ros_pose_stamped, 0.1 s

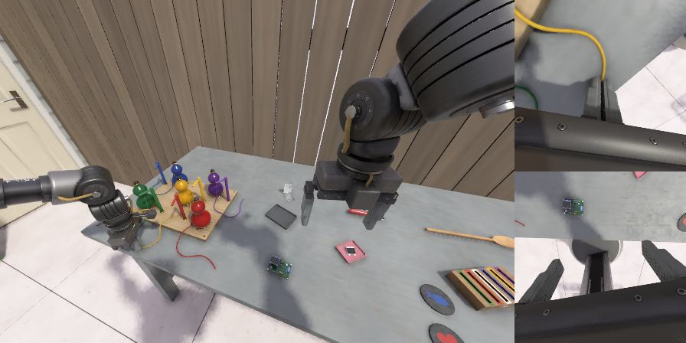R 364 -130 315, 0 0 -100, 0 -100 0, 110. L 448 453 12, 0 0 -100, -97 -26 0, 2. Camera 138 7 582, 81 6 -58, 7 -100 0
right_pose: {position: {x: 0.3639, y: -0.1298, z: 0.3147}, orientation: {x: -1.000, y: 0.000, z: 0.000, w: 0.000}}
right_gripper: {position: 0.1100}
left_pose: {position: {x: 0.4483, y: 0.4530, z: 0.0121}, orientation: {x: 0.794, y: -0.608, z: -0.002, w: 0.001}}
left_gripper: {position: 0.0023}

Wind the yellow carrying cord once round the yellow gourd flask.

right_pose: {position: {x: 0.3640, y: -0.1296, z: 0.3147}, orientation: {x: -1.000, y: 0.001, z: 0.000, w: 0.000}}
left_pose: {position: {x: 0.4511, y: 0.4523, z: 0.0448}, orientation: {x: 0.793, y: -0.607, z: 0.037, w: -0.040}}
left_gripper: {position: 0.0004}
